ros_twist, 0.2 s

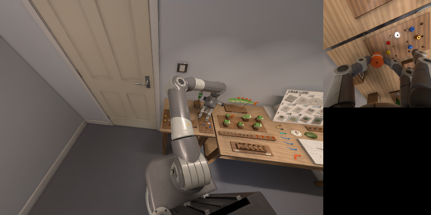R 482 -441 77, 0 0 -100, -66 75 0, 31, tips 0 -29 176, 30 101 174, 0 26 178, -30 101 174. Camera 14 134 871, 61 -18 -77, -29 -96 0

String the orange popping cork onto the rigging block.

twist: {linear: {x: 0.002, y: 0.004, z: 0.046}, angular: {x: 0.00, y: 0.00, z: 0.00}}
gripper: {position: 0.016}
thumb: {thumb_x: 0.000, thumb_y: 0.000, thumb_z: 0.000}
index: {index_x: 0.000, index_y: 0.000, index_z: 0.000}
middle: {middle_x: 0.000, middle_y: 0.000, middle_z: 0.000}
ring: {ring_x: 0.000, ring_y: 0.000, ring_z: 0.000}
